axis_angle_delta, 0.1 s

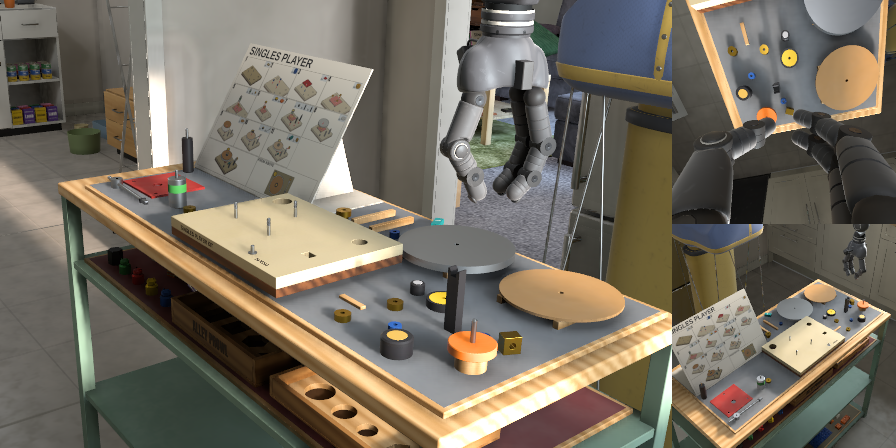R 766 194 225, -1 0 -100, -96 28 1, 22, tips 0 -22 177, 15 22 178, -15 22 178. Base. Camera 1512 808 500, -60 -73 -33, -78 62 3

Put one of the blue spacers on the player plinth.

position: -0.1 0.0 -5.4; rotation: -0.76 -0.65 0.01 0.4; gripper: 2.2; thumb: 0.0 0.0 0.0; index: 0.0 0.0 0.0; middle: 0.0 0.0 0.0
base: 0.0 0.0 0.0
